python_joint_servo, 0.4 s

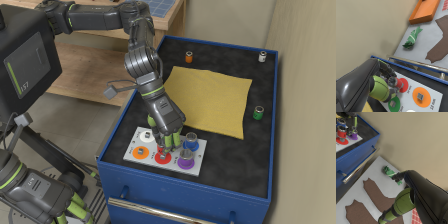R joints 78 81 -51 113 82 -83 27, 443 -381 1065, 0 0 -100, 100 6 0, 96, tips 15 -12 123, 24 105 124, 6 106 125, -10 40 66, -21 39 60. L joints 99 5 -86 73 75 -68 39, 561 -103 1022, -1 1 -100, -85 53 1, 21, tips 15 -27 124, 24 -64 125, 5 -63 125, -10 -42 56, -22 -41 51. Torso joints 373. Base. Camera 750 -621 1674, -23 68 -70, 95 32 0
right.servo_j([1.366, 1.406, -0.885, 1.972, 1.424, -1.455, 0.477])
right.gripper.move(0.096)
right.move_thumb(0.015, -0.012, 0.123)
right.move_index(0.024, 0.105, 0.124)
right.move_middle(0.006, 0.106, 0.125)
right.move_ring(-0.010, 0.040, 0.066)
right.move_little(-0.021, 0.039, 0.060)
left.servo_j([1.725, 0.093, -1.503, 1.273, 1.302, -1.181, 0.686])
left.gripper.move(0.021)
left.move_thumb(0.015, -0.027, 0.124)
left.move_index(0.024, -0.064, 0.125)
left.move_middle(0.005, -0.063, 0.125)
left.move_ring(-0.010, -0.042, 0.056)
left.move_little(-0.022, -0.041, 0.051)
torso.move(0.373)
base.move(0.000, 0.000, 0.000)

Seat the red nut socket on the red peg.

right.servo_j([1.365, 1.406, -0.885, 1.971, 1.424, -1.454, 0.476])
right.move_index(0.023, 0.106, 0.124)
right.move_little(-0.022, 0.039, 0.060)
left.servo_j([1.712, 0.109, -1.504, 1.299, 1.284, -1.162, 0.705])
left.gripper.move(0.007)
left.move_thumb(0.017, -0.045, 0.119)
left.move_index(0.022, -0.054, 0.123)
left.move_middle(0.005, -0.055, 0.122)
left.move_little(-0.021, -0.041, 0.052)
